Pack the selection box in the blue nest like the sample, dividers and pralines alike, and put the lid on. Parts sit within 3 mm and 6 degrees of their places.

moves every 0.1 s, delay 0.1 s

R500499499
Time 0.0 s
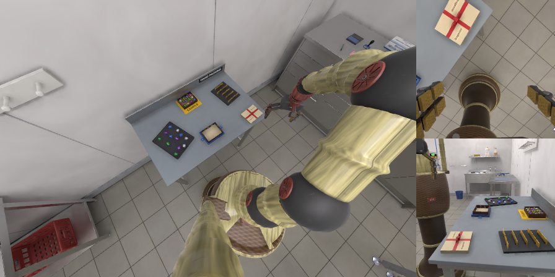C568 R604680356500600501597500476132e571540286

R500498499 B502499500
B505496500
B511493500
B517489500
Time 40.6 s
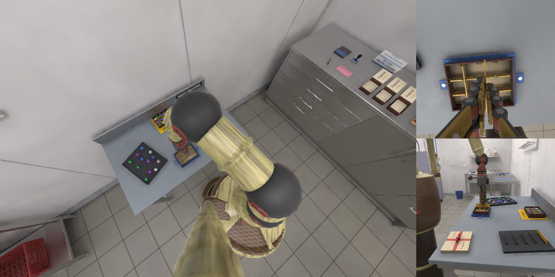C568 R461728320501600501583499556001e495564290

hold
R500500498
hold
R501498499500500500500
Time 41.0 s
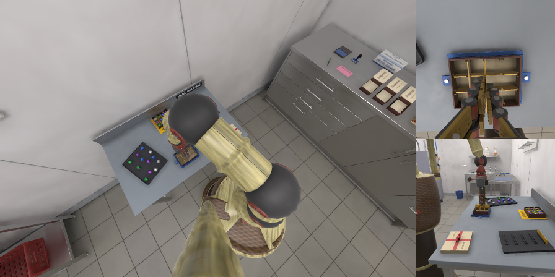C568 R460730318500600500581500558001e494566289

R501498499
hold
R500499499
R500502499
R501506499
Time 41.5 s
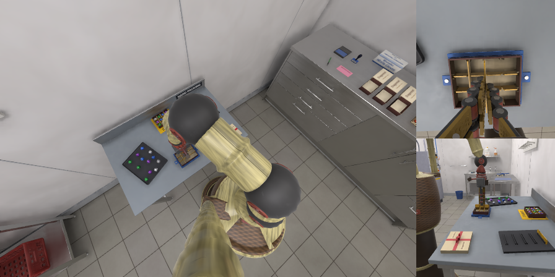C568 R460730318500600500581500558001e494566289

R501508499
R501507499
R501506499
R501505499
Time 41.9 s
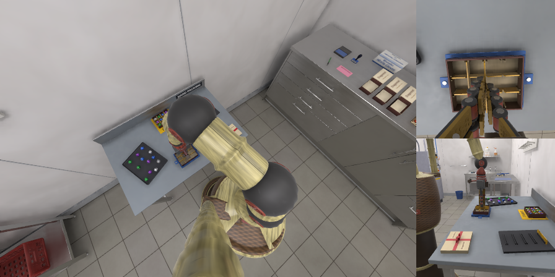C568 R460734318500600500581500558001e492569291

hold
R500499499
hold
hold
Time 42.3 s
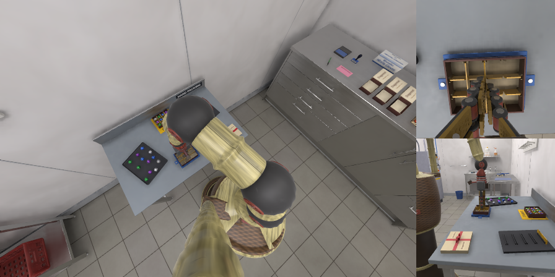C568 R460735318500600500581500558001e492570291

R500498499500500500514
hold
hold
hold
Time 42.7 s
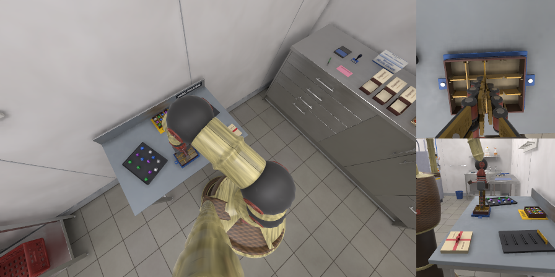C568 R460735318500600500581500558004e491570291

hold
hold
R502495500
R502488503500501500500
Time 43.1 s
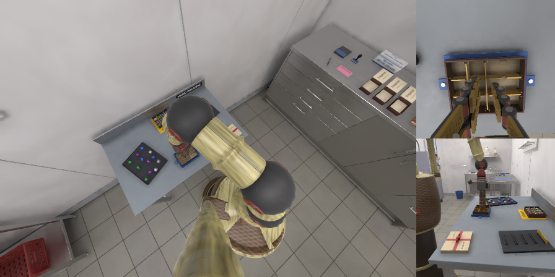C568 R460735318500600500581500558020e492570291

R503485515500506500500
R506488532500513500500
R508493547500518500500
R509497556500520500500
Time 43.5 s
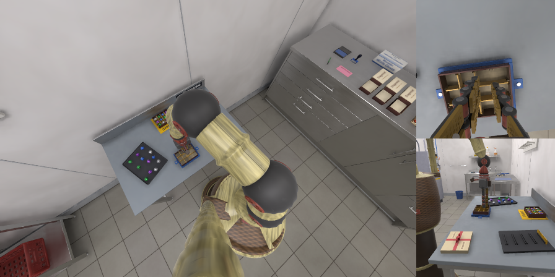C568 R462730328500600500588500547020e495568294

R509499558501521500500
R510499558501522499500
R510498557501522499500
R510497558501522500500
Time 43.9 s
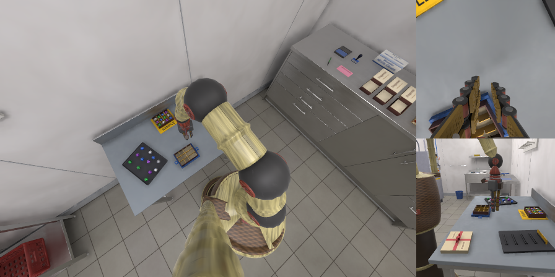C568 R466730353500600499598500518020e500572306

R510498558501522500500
R510499558501522500500
R509499558501522500500
R509498558502522500500
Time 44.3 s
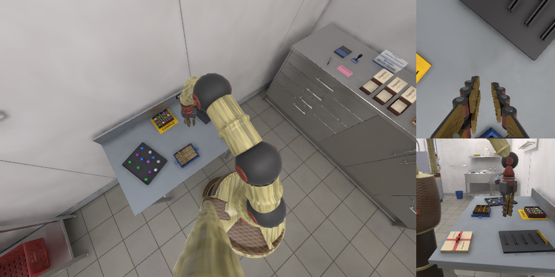C568 R470730378500600499599500485020e504580318

R510498558502522499500
R510498558501522499500
R509498557501522500500
R509498556501521500500
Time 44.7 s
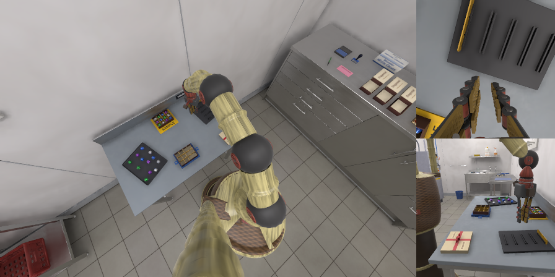C568 R474730403500600499589499454020e508592329

R508499550501519500500
R507499542502516500500
R506499531502512500500
R504498520502508500500
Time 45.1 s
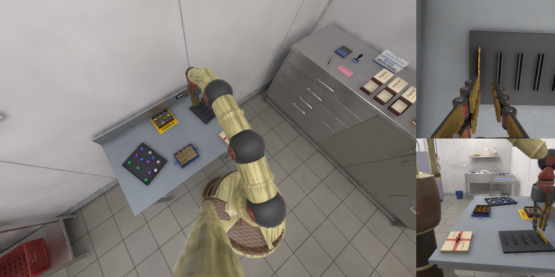C568 R477731423500600499573499432020e511607337

R502499509501504500500
R501498502
hold
hold
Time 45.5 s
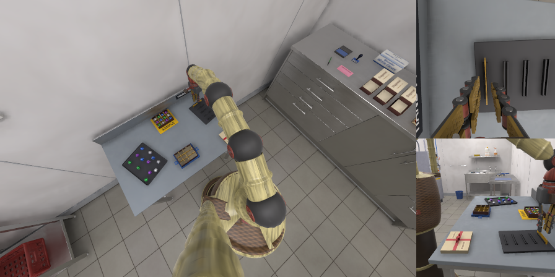C568 R478731427500600499570499428020e512612340

hold
hold
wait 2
R501506497
R502513497
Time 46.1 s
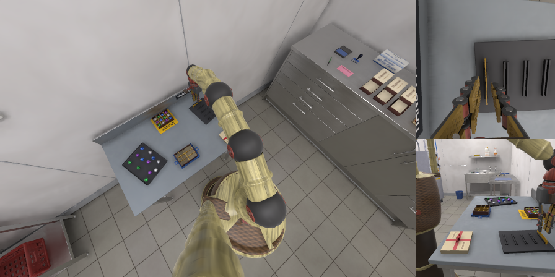C568 R478731428500600500570500428020e512612340

R502515497
R502510499501500501500
R502505498
hold
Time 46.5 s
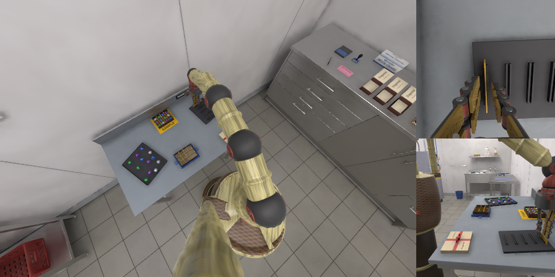C568 R478738427500600500570500428020e512616340

hold
hold
hold
R500498499500500500480
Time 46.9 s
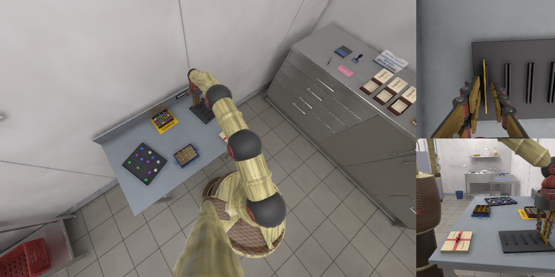C568 R478738427500600500570500428020e512616341

hold
hold
hold
hold
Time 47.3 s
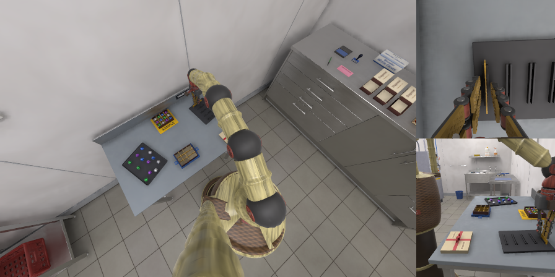C568 R478738427500600500570500428014e512617340

hold
hold
hold
R501494498
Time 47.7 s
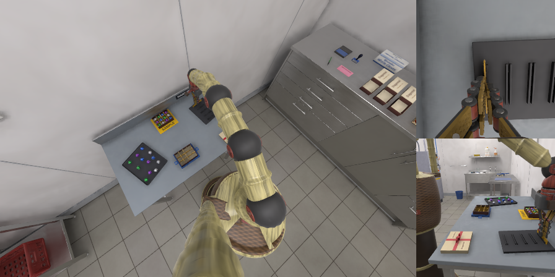C568 R478738427500600500570500428001e512617341

R501487498
R501479493500498500500
R500474483500495500500
R498476468500489500500
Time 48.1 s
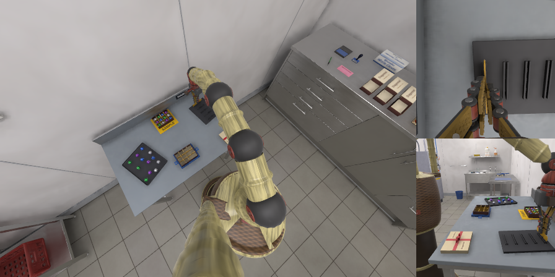C568 R478732425500600500571500430001e512612339

R496485451500482500500
R495494439499478500500
R494497437499476500500
R494498438499476500500
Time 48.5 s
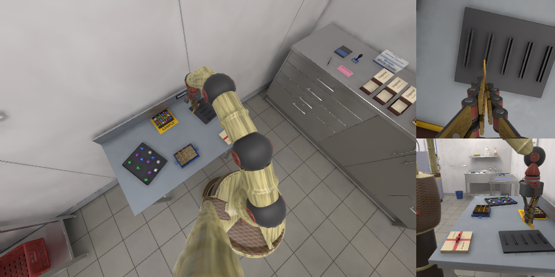C568 R476728405499600501587501451001e510593331

R495499438499476499500
R495499437499477499500
R495498437499477500500
R495497437499476500500
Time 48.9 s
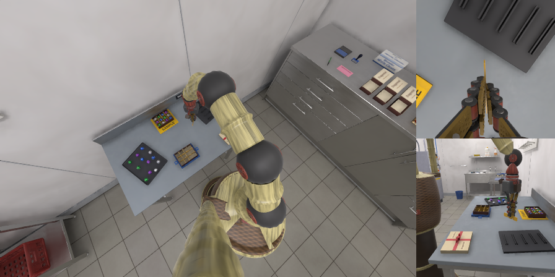C568 R473728380500600501599500484001e507580319

R495497438499476500500
R495498438499476500500
R495499438498477500500
R495498438498477500500
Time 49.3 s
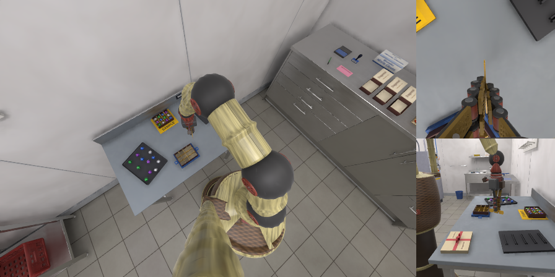C568 R470728354500600501598500520001e504571308

R494498440499477500500
R495499445499479500500
R496500453499482500500
R498502466499487500500
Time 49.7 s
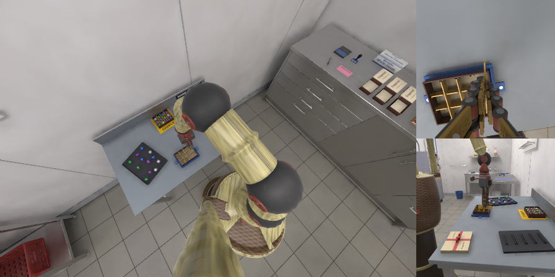C568 R468728330500600500587499550001e500566296

R499505480499493500500
R500505490499497501500
R500502497500499501500
hold
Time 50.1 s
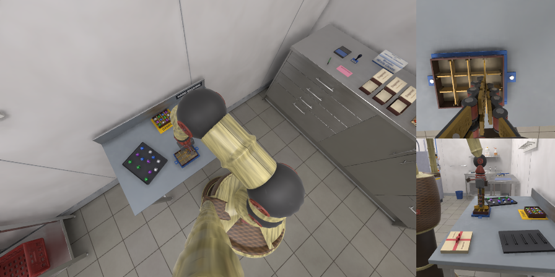C568 R467730322500600500581500558001e498565293

hold
hold
R500504498
R500510499
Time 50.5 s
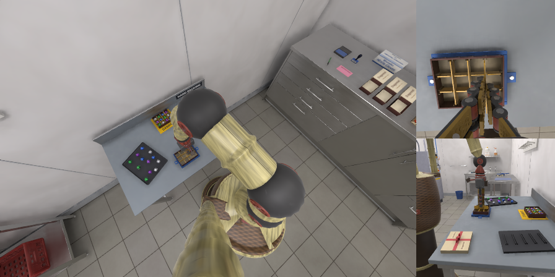C568 R467730323500600500581500558001e498565292

R501511499
R501508499
R501503499
R501501499500500500500
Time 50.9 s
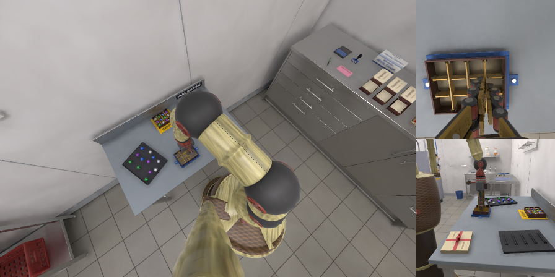C568 R467735322500600500581500558001e496569294

hold
hold
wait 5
R500498499500500500528
hold
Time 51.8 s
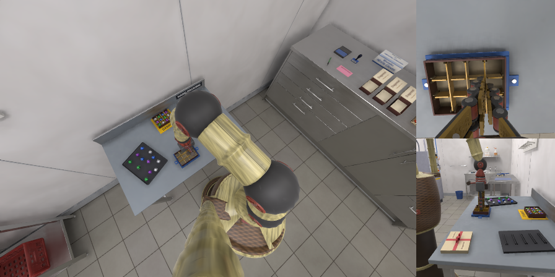C568 R467735323500600500581500558001e496569294

hold
hold
hold
hold
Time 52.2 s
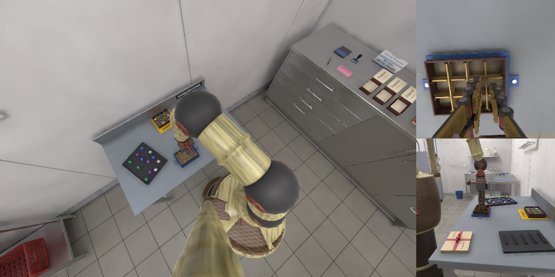C568 R467735323500600500581500558018e496569294

hold
hold
R500495499
R496489498
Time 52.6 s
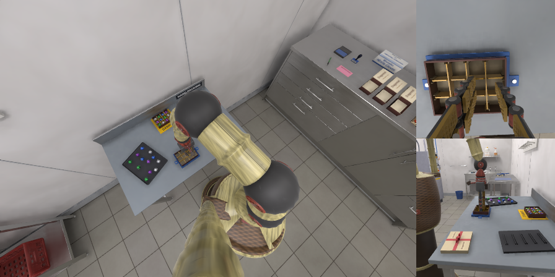C568 R467735323500600500581500558034e496569294

R485486494
R468489489
R454494485
R447498483
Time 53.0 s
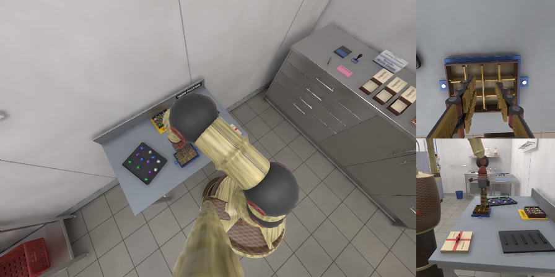C568 R454731319500600500581500558034e490568289

R445499482
R444498482
R446498482
R448498483
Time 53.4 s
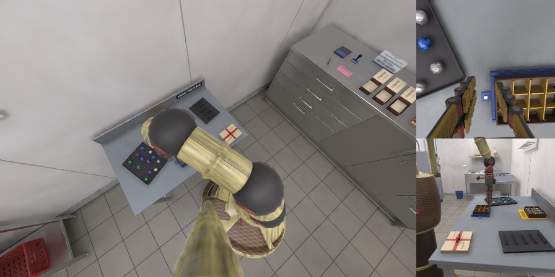C568 R434731313501600500581499558034e482572285

R453499484
R460501487
R472504490
R485507494
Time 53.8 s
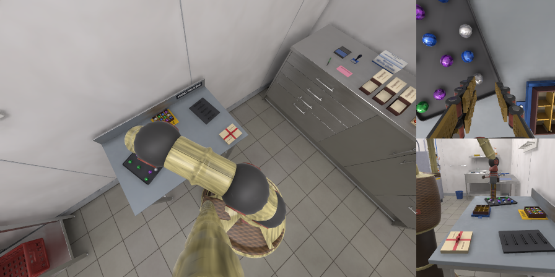C568 R415732307501600500581499558034e473578280

R495506497
hold
R501499499
hold
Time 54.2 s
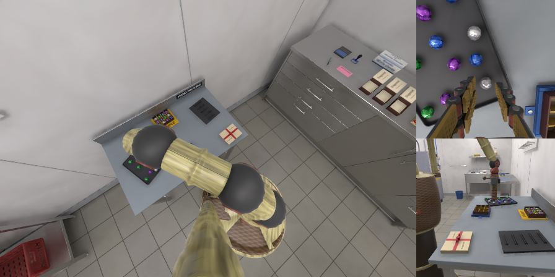C568 R412734306500600499581500558034e470581279

hold
R499505501
R497512503501500500500
R499514503
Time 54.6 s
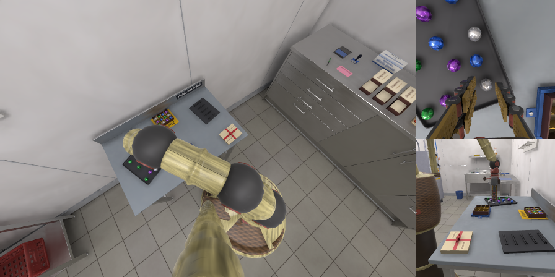C568 R411737307500600500581500558034e469584280

R500510501
R501504499
hold
hold
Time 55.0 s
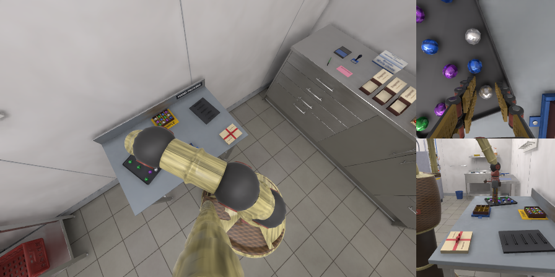C568 R411740308500600500581500558034e468586281

hold
R501499499500500500486
hold
hold
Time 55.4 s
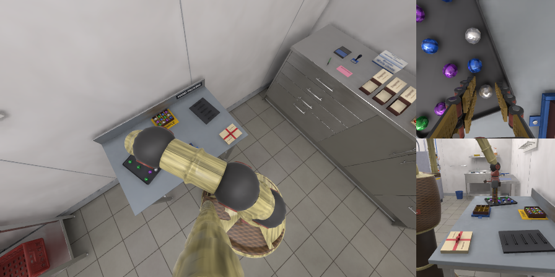C568 R411740308500600500581500558034e468586281

hold
hold
hold
R501497499
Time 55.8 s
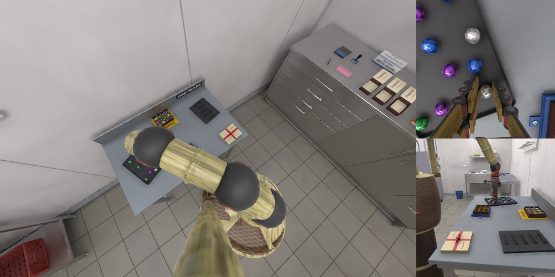C568 R411740308500600500581500558023e468586281

R500491499
R502483499
R510474499
R521471500
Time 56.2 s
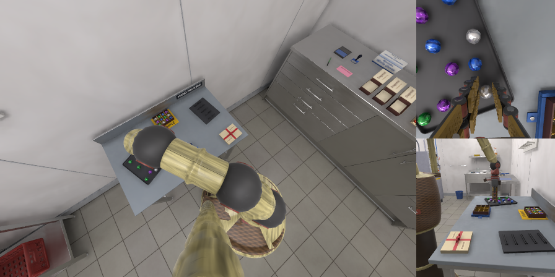C568 R412736308500600500581500558022e469584280

R537479501
R551490502
R557498502
R556498503
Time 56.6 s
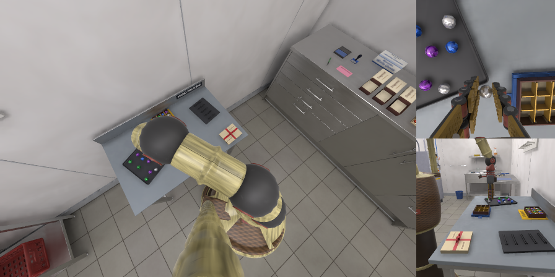C568 R428729309500600500581500558022e478573281

R555499502
R552499502
R546500501
R538501501
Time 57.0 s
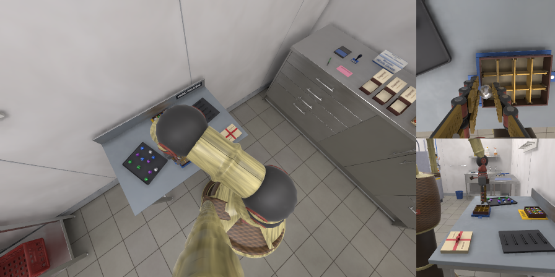C568 R451730310500600500581500558022e488567283

R527505500
R516507500
R507508499
R503506499
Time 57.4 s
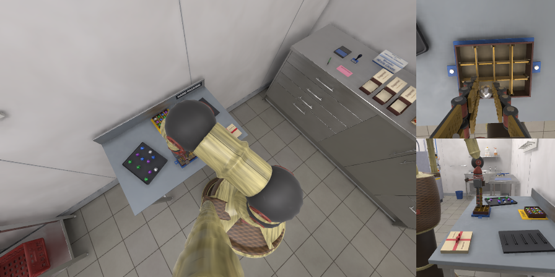C568 R460732311500600500581500558022e492566286

R501502499
hold
hold
R501499498500500500511
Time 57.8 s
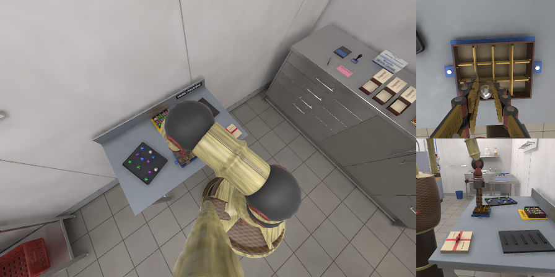C568 R461734311500600500581500558022e492568287

hold
hold
hold
hold
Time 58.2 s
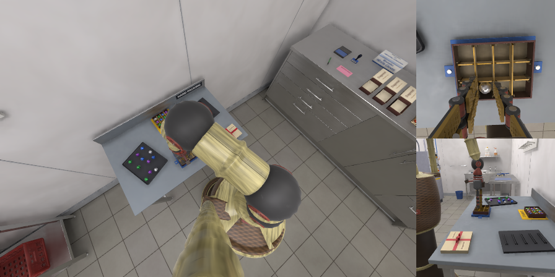C568 R461734310500600500581500558030e491568287

R501498499
R498495499
R494491499
R483489499
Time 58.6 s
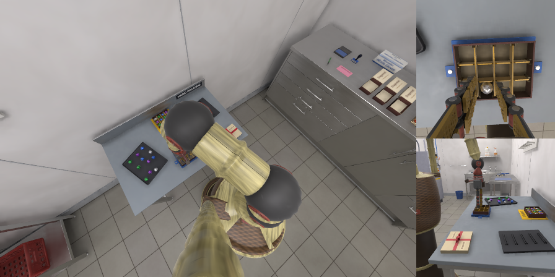C568 R460733310500600500581500558034e491568286

R469492499
R455496500
R447498500
R444499500
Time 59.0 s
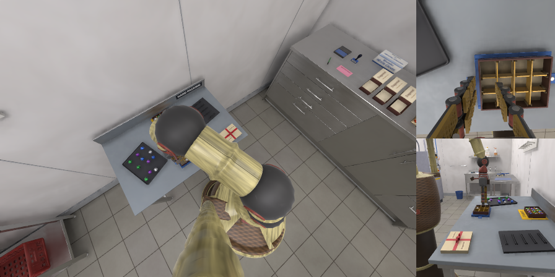C568 R445731311501600500581499558034e486568284

R444499499
R445498499
R445498499
R445498500
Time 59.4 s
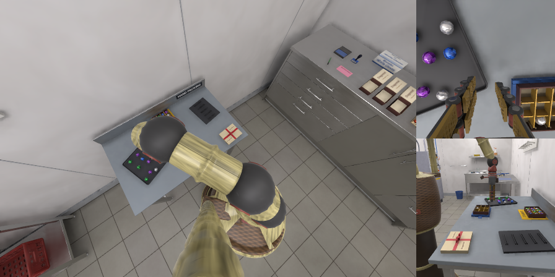C568 R421731311501600500581499558034e477576282

R444498500
R445498499
R447499499
R453500499
